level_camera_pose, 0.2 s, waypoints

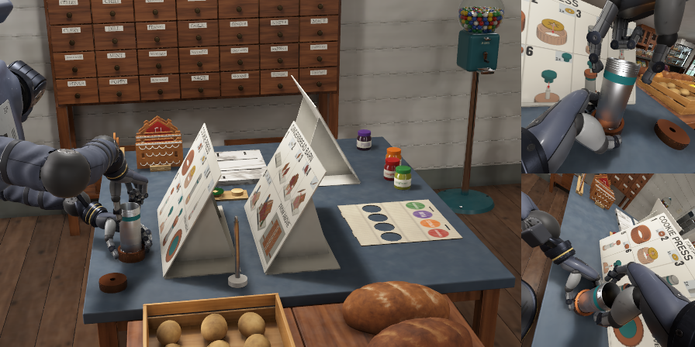R -349 778 1771, 1 100 -2, 35 2 94, 64, tips 15 7 124, 24 86 126, 6 87 126, -10 39 65, -22 40 58. L -352 888 1768, 31 58 -76, -95 24 -20, 66, tips 16 -13 124, 21 -98 126, 3 -90 126, -13 -86 121, -26 -84 109. Camera 1731, 0 36 93, 100 1 0
R413695693501600498535502594064t500500500i500500500m500500500r500500500l500500500 L412722692531558424405524480066t500500500i500500500m500500500r500500500l500500500

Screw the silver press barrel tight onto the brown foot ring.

R413694693501600499477501597065i500501500r500501501l500500501 L412722692530558424405524480051t500473494i500501500m501518497r501506500l498502500
